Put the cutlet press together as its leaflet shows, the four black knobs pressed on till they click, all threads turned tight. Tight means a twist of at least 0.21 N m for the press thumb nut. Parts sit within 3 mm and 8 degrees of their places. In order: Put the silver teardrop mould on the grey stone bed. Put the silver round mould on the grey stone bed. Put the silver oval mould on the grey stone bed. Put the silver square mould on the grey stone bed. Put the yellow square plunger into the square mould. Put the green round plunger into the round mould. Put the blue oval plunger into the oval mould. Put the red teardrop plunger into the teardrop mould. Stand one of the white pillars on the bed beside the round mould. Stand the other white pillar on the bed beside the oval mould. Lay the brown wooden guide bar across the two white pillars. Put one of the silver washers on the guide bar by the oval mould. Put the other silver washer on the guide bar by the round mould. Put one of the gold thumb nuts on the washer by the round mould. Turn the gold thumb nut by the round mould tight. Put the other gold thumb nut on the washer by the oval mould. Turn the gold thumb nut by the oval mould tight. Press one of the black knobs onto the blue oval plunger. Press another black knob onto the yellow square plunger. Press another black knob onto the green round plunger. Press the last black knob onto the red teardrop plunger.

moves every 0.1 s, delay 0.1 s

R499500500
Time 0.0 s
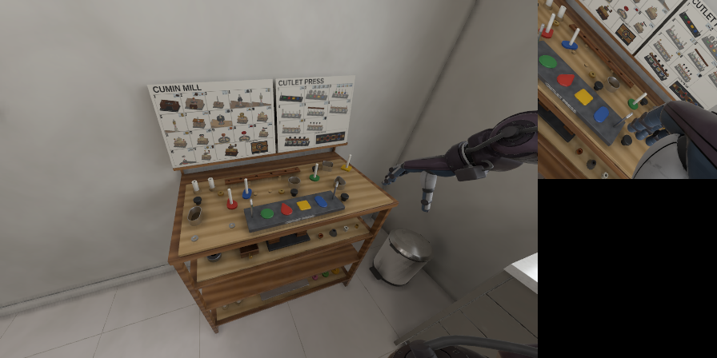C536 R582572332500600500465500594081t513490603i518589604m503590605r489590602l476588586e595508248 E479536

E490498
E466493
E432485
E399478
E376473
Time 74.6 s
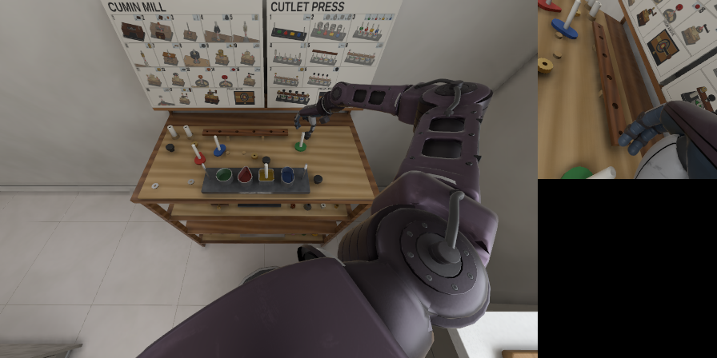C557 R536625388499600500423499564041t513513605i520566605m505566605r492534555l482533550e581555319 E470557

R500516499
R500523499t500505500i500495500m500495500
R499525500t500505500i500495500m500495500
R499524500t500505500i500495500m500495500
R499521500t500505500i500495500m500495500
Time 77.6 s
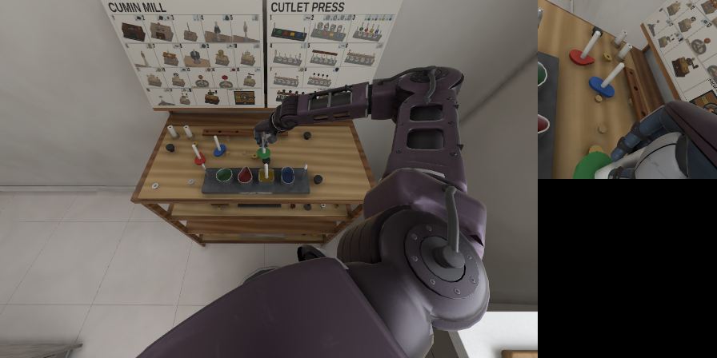C557 R492622362500600500423500564005t513530605i520547605m505548605r492535549l482534545e568552327 E470557

R450491470
R450492470
R451495470
R453500471e457504511
R460507475
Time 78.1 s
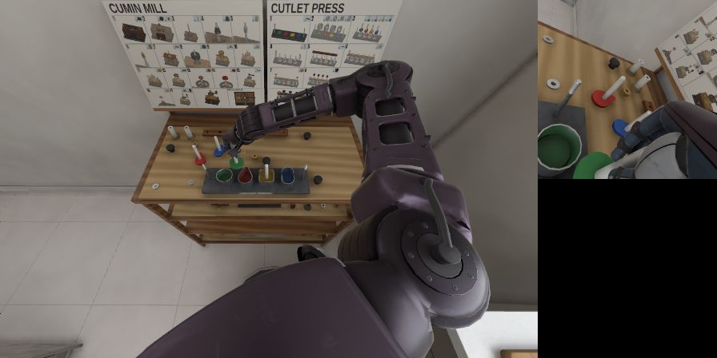C557 R468619348500600500423500564005t513530605i520547605m505548605r492535549l482534545e550553333 E470557

R473514483
R486514490t500506498i499498499m500497499
R495508496
Rr500500501l500500501
Ri500497499
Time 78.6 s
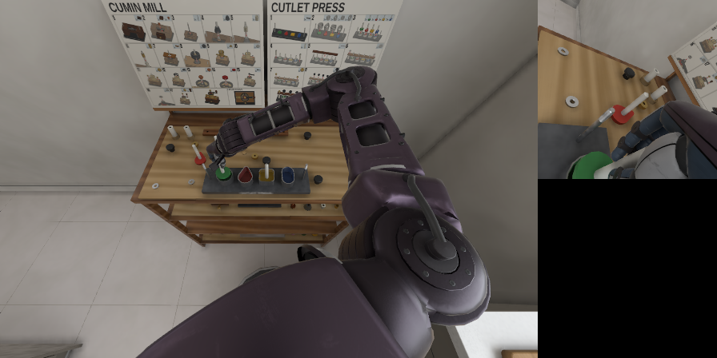C557 R461624343500600500423500564005t513530605i520548605m505548606r492535549l482534545e542556335 E470557

R499499498
R499500498
R499503498502500499500
R499507497504500498500
R499511497504500499500
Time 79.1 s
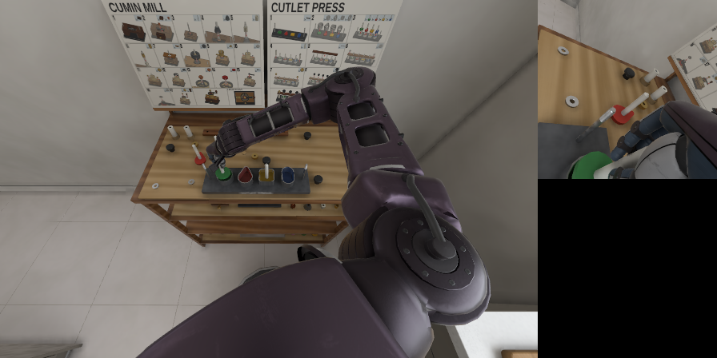C557 R461625343501600502423499564005t513530605i520547605m505548606r492535550l482534546e541557335 E470557

R499514498
R500516499
R500517499
R500512498
hold
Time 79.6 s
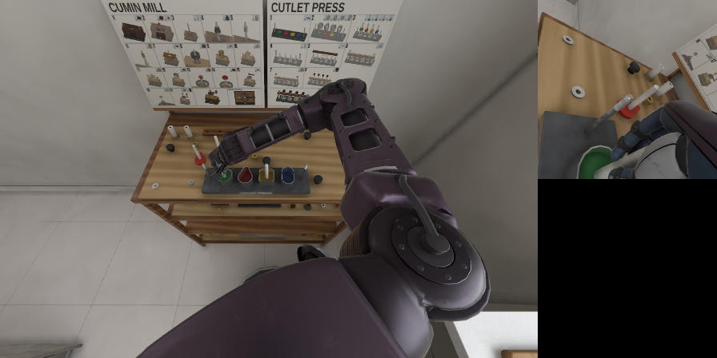C557 R461632343501600504423498564005t513530605i520547605m505548606r492535550l482534546e540563334 E470557

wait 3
Rt500504499m500497499
Rt500501500i500499500m500499500
Rt500499500i500501500m500501500
Rt500497500i500503500m500503500
R499500499t500495500i500506500m500505500
Rt500484499i501516499m500518499r500500502l500499502
Ri500516500r500500503l501499502
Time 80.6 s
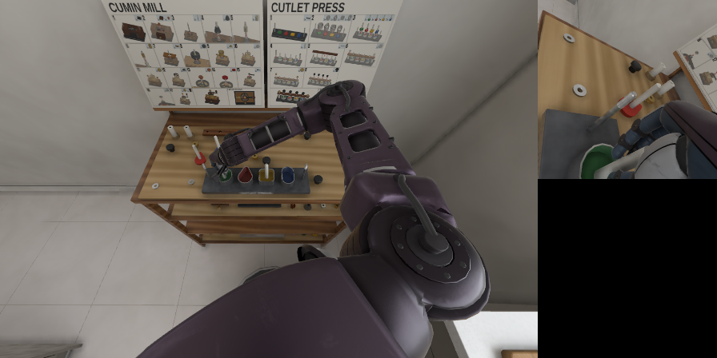C557 R461633343501600504423498564013t512526605i521551605m505552606r492535550l482534546e541563334 E470557

Ri499512500m500511500l500499503
Rt500495500m500503500l501499502
Rr500500502l500500501
Rl500500501
Rl500500501
R500497499r500499501e500494501
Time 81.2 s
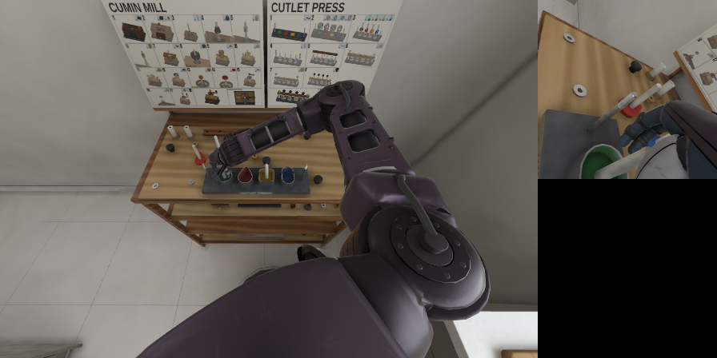C557 R461633343501600504423498564041t512512604i520566605m505566605r492535555l482533549e540563334 E470557

R500487499
R499474500
R498458503
R497447506
R495444515e502463499
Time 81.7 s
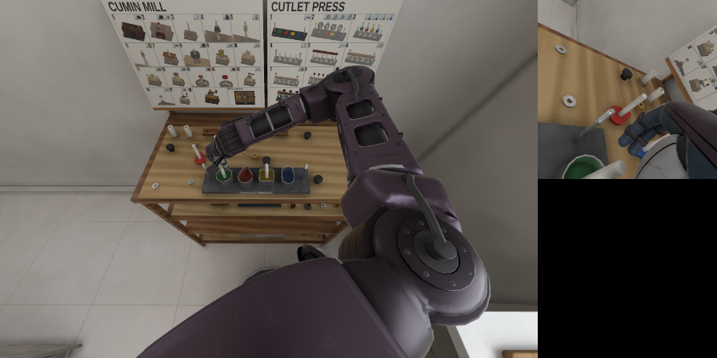C557 R460621344501600504423498564041t512512604i520566605m505566605r492534555l482533550e541556335 E470557

R492450525499500500500e497468499
R487470539e489482500
R484492549498500500500e483497501
R483514554e474511502
R483525553499501501500
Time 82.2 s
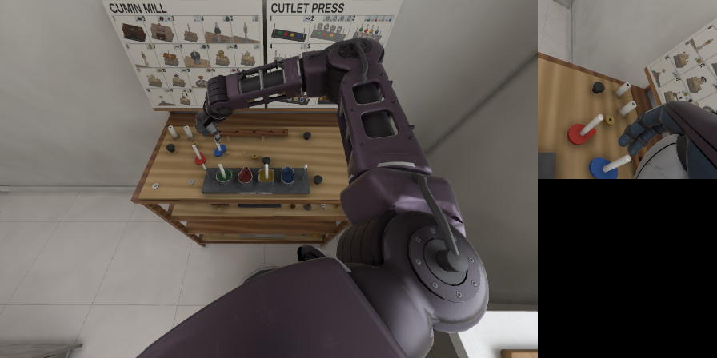C557 R454607364501600501423500564041t512512604i520566605m505566605r492534555l482533550e536546335 E470557

R485533549499501501500
R487536543
R490535531
R494531518
R497519507501500500500
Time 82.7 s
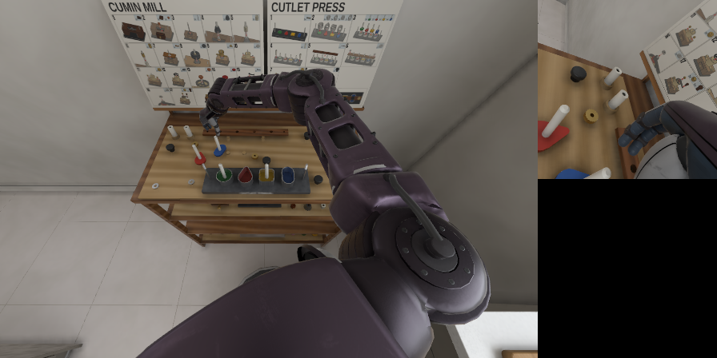C557 R449623382500600500424500565041t512512604i520566605m505566605r492534555l482533550e522560334 E470557

R500508501
R500501499
hold
hold
hold
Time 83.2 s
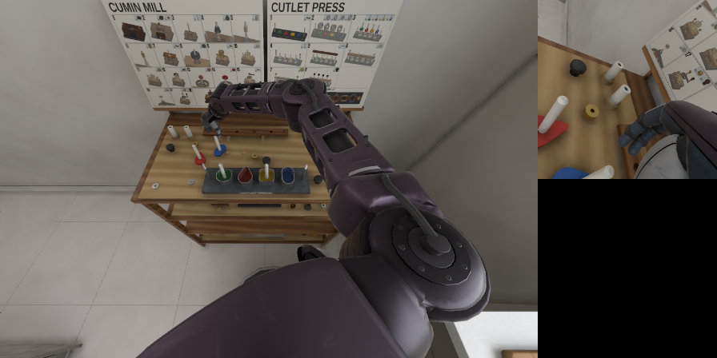C557 R449625383500600500424500565041t512512604i520566605m505566605r492534555l482533550e521561333 E470557

R499508499t500505500i500495500m500495500
R499516499
R500524499t500505500i500495500m500495500
R500526499t500505500i500495500m500495500
R500525498500500500500t500504500i500495500m500495500
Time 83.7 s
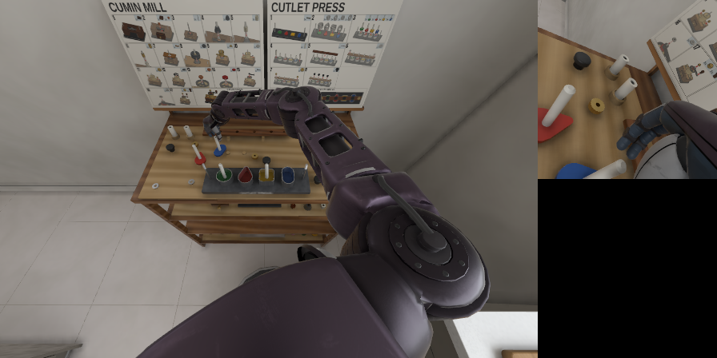C557 R449633383500600500424500565030t513518605i520560605m505560605r492534555l482533550e518567332 E470557

R499522498t500504500i500495500m500495500
R500513499t500504500i500495500m500495500
Rt500505500i500495500m500495500
Rt500505500i500495500m500495500
Rt500505500i500495500m500495500
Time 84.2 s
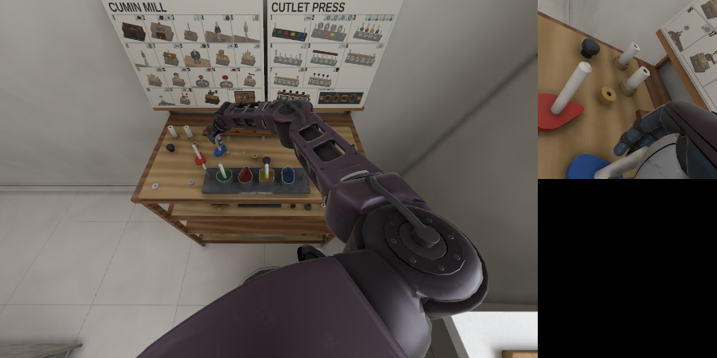C557 R449639383500600500424500565016t513524605i520552605m505552605r492534555l482533550e516571331 E470557

Rt500505500i500494500m500495500
Rt500505500i500494500m500494500
Rt500505500i500494500m500494500
Rt500500499i500499500m500494500
Rt500505498i499497498m500498498
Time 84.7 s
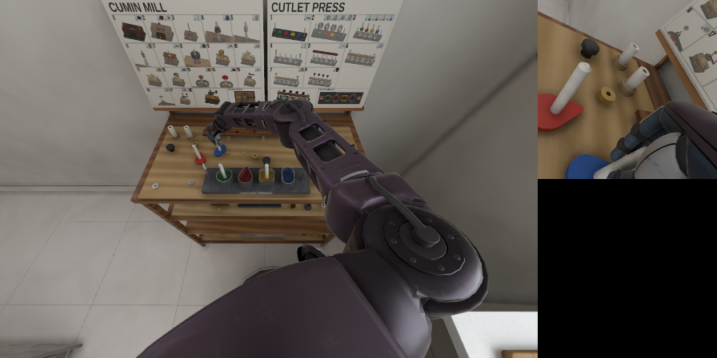C557 R449639383500600500424500565006t513528605i521547606m505546606r492534555l482533550e516571331 E470557

Rt501508497i499497498r500500498l500501498
Rt501508498l501500498
R500494498m500499499r500500497
R500484498t500505499l500500498e505486504
R504474496500499500500
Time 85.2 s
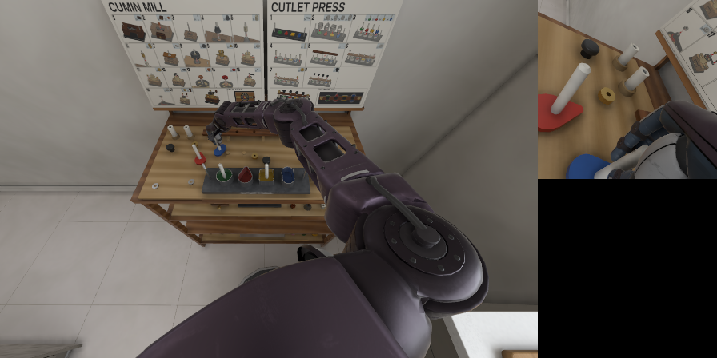C557 R449638383500600500424500565005t513529604i520547605m505546605r492534553l483533548e517571331 E470557

R511467492500498500500
R520466487500497500500t500506498r500501499l500501499
R527467484500496500500m500497499
R532471480500495500500t501507498i499496499r500501498l500501499
R537474477499494500500l500500499e550478500
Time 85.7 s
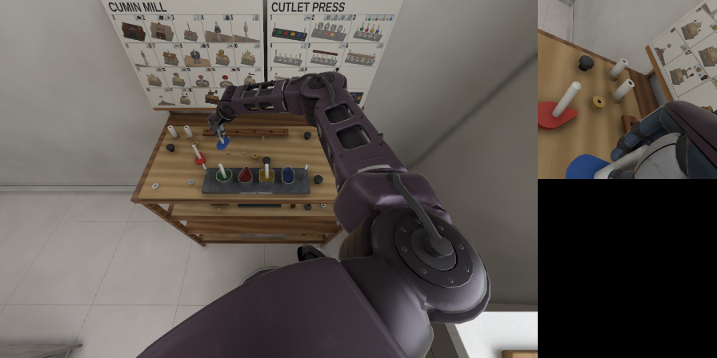C557 R457623379500600501421499561005t513529604i520547605m505547605r492534551l482534546e530559335 E470557

R541477475499493500500r499501498
R545479473499493500500
R546481472499492499500
R547481471500492499500
R548482471500492500500
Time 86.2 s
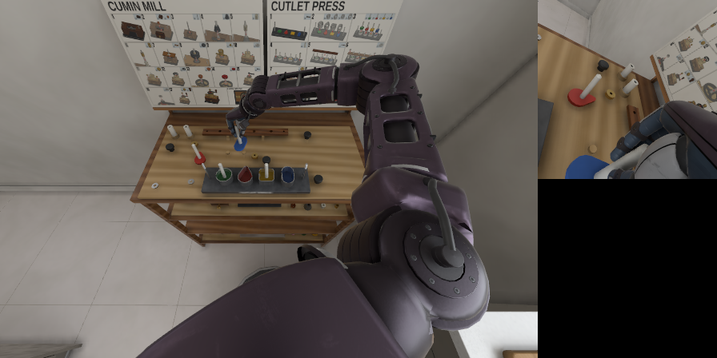C557 R480611365500600500414500551005t513529604i520547606m506546605r491535549l482534545e560550330 E470557

R549484471499492500500e552494475
R549487471499492500500
R549491470499491499500
R549499470499491499500
R548507471499492499500
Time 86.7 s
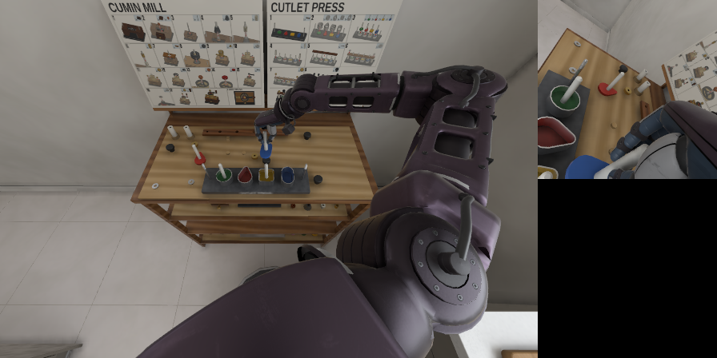C557 R504607352500600500408499539005t513529604i520547606m506546605r491535549l482534545e585550316 E470557

R543520474500493500500
R534533479500494500500
R522539487
R511536493499498499500
R504525497
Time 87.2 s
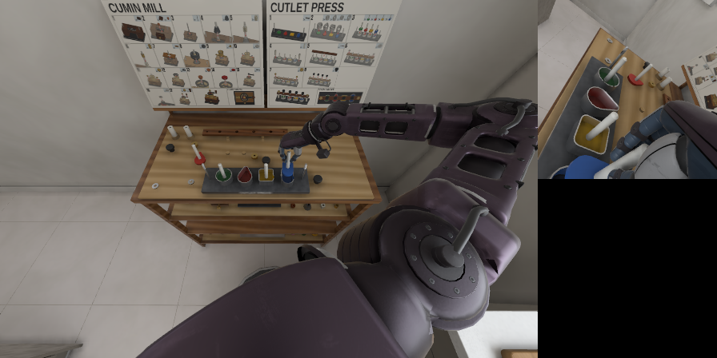C557 R518621343499600500405499531005t513529604i520547606m506546605r491535549l482534545e594555306 E470557

R500512499
hold
hold
hold
R499501500499498501500
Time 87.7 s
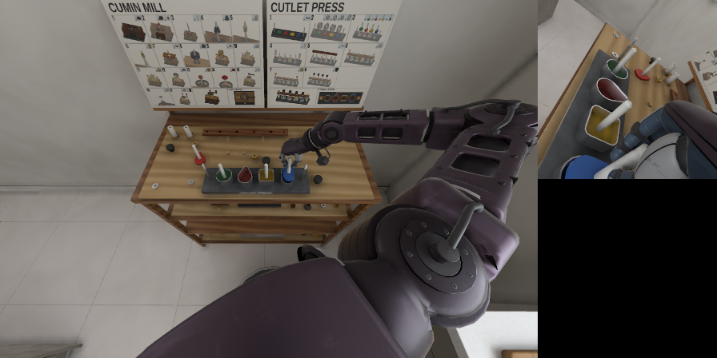C557 R519624343500600500405500531005t513529604i520547606m506546605r491535549l482534545e594555306 E470557

R499503500498497502500
R499505500497496502500
R498507500
R499510500
R499513499500499500500
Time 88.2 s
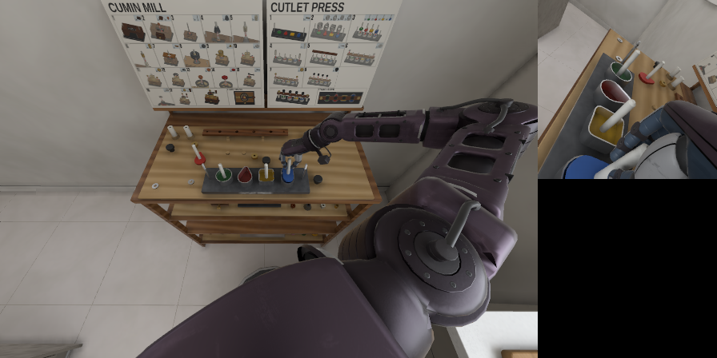C557 R519627343498600496404499527005t513529604i520547606m506546605r491535549l482534545e593556308 E470557

R499514499
R499514499500500500500
R499509499
R499504499
hold
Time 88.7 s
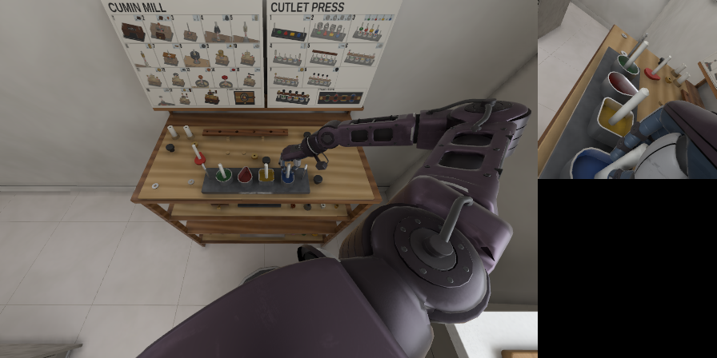C557 R519632343497600496404498526005t513529604i520547606m506546605r491535549l482534545e591557309 E470557

hold
hold
Rt501503499i499498499m500498499
Rt501500500i500499500m500499500
Rt500498500i500502500m500502500
Rt500496500i500504500m500505500
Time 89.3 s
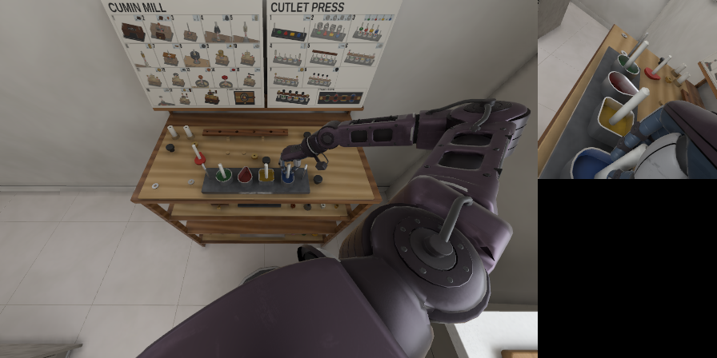C557 R519632343497600496404498526007t513528604i520547606m506546605r491535549l482534545e591557309 E470557

Rt499491500i501512500m500512500r500500501l500500501
Ri500511500m500511500r500498503l500500502
Rt500496500i500507500m500507500
Rr500499503l500500502
Rt500501500r500499502
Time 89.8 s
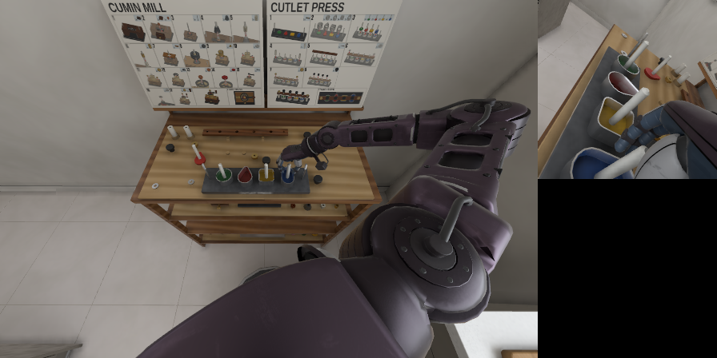C557 R519632343497600496404498526026t513520604i520558606m506558605r491533553l481534548e591557309 E470557

Rr500500502l500500501
R499495499i499499500l500500501
R499487499r500500501
R499475499m500499500r500500501
R499465499r500500501l501500501
R499463499
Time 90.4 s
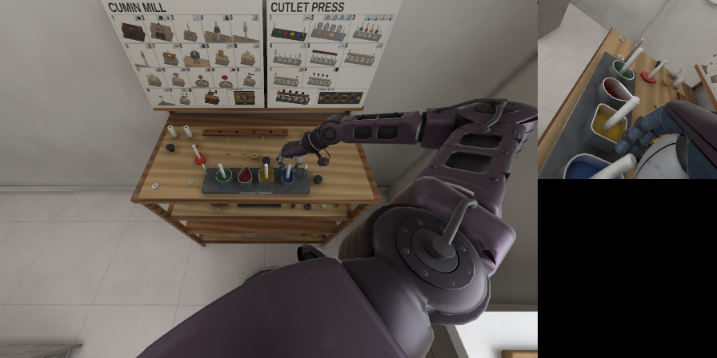C557 R519626343497600496404498526025t513521605i520558606m506558605r491533555l481534548e593556308 E470557

R499468499
R499479499l500499501
R499490499
hold
hold
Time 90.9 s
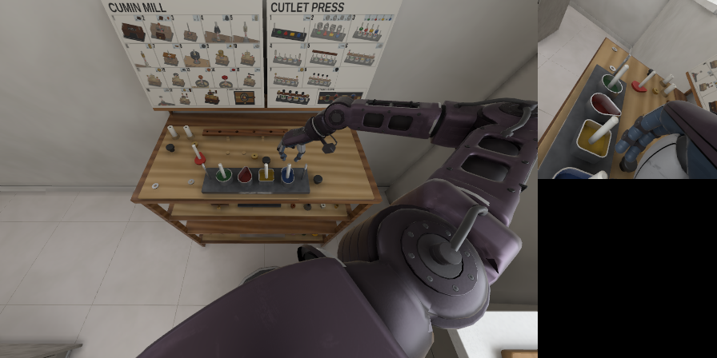C557 R519615343497600496404498526024t513521605i520558606m506557605r491533555l482533550e595554305 E470557

hold
Rl501500500
R499500500
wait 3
B501502500
B505508500
B510518500
B516527500
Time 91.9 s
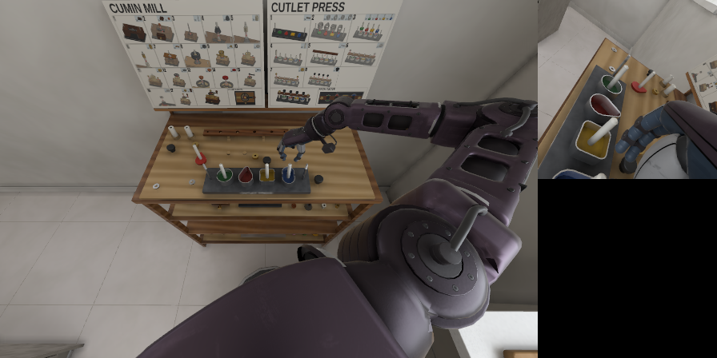C557 R518615343497600496404498526024t513521605i520558606m506557605r491533555l482533550e593555305 E470557

R494500500 B521536500
B525544499
B529550499
B532555499
B534558500
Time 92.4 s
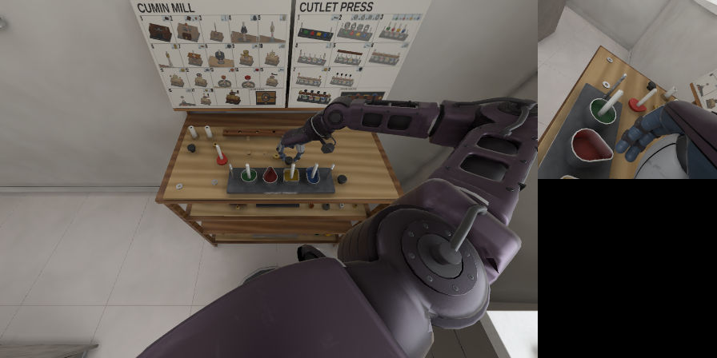C557 R518615343497600496404498526024t513521605i520558606m506557605r491533555l482533550e595554305 E470557

B535561500
B536561499
B535559499
B533557500
B530553500
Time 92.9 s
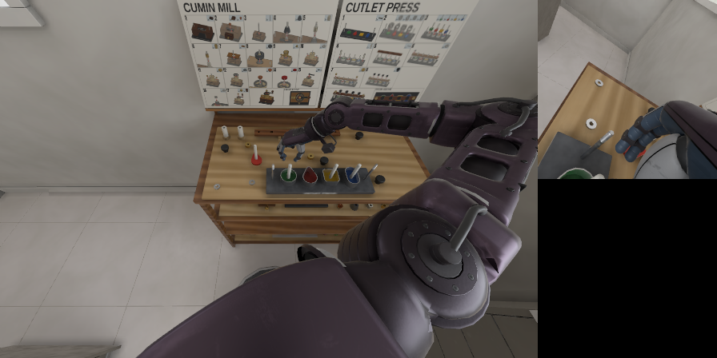C557 R519615344497600496404499526024t513521605i520558606m506557605r491533555l482533550e596554305 E470557

B527547499
B523539499
B518532500
B513523500
B508514500
